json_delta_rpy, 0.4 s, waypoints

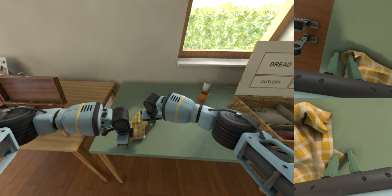R 581 -5 15, 11 0 -99, 17 -99 2, 24. L 451 130 14, 1 1 -100, 100 7 1, 24. Base. Head 3 39. Camera 191 4 541, 78 4 -63, 5 -100 0

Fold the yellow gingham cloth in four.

{"right": {"position": {"x": -0.1, "y": 0.9, "z": -3.2}, "grip": 0.15}, "left": {"position": {"x": 0.1, "y": 0.1, "z": -3.0}, "rotation": {"roll": -0.1, "pitch": 0.4, "yaw": 0.0}, "grip": 0.15}}
